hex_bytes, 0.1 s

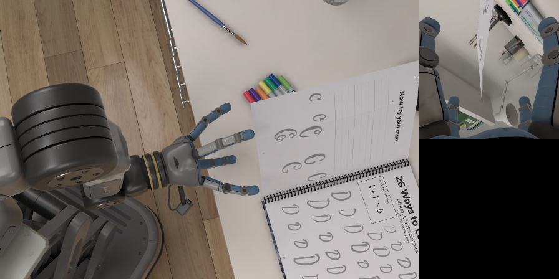R 45 768 172, 95 14 29, -29 2 96, 126, tips 0 -73 123, 73 0 123, 0 73 123, -73 0 123. Camera 880, 0 97 24, 100 0 0

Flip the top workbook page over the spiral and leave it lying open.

7F67D186981A7A88B1000800800800800800800800800800800800800
